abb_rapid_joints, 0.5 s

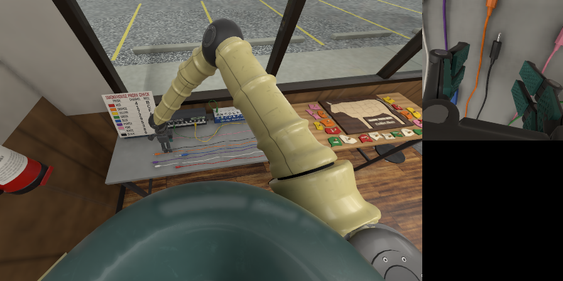R joints 107 -13 39 90 -63 -38 -10, 640 219 58, 0 0 -100, 100 1 0, 70. Torso joints 810. Base. Head -6 55. Camera 121 -7 827, 57 -6 -82, -10 -99 0
MoveAbsJ [106.8,-12.8,38.8,89.7,-62.5,-38.0,-9.8], vmax, fine, tool0;
g_MoveTo 70.2;
Set_torso [809.6];
Set_base [0.0,0.0,0.0];
Set_head [-5.7,55.3];

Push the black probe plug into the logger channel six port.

MoveAbsJ [103.3,-13.5,37.6,87.3,-64.6,-37.4,-12.4], vmax, fine, tool0;
g_MoveTo 26.7;
Set_head [-5.9,55.2];
